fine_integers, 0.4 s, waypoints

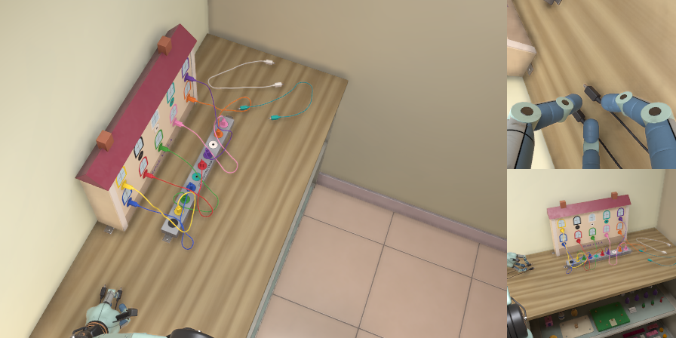R 633 -87 854, 15 -67 -73, -17 71 -69, 25, tips 0 -20 147, 18 10 146, -18 10 147. Base. Camera 182 233 2420, 14 -47 -87, -93 -36 4
63314,-8726,85380,-3349,28290,-11232,2468,0,-1996,14670,1780,1037,14611,-1794,983,14688,0,0,0

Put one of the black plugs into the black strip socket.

64702,-11819,81750,-2771,28487,-11207,2500,0,-2017,14679,1769,1040,14615,-1782,985,14692,-6,-4,0
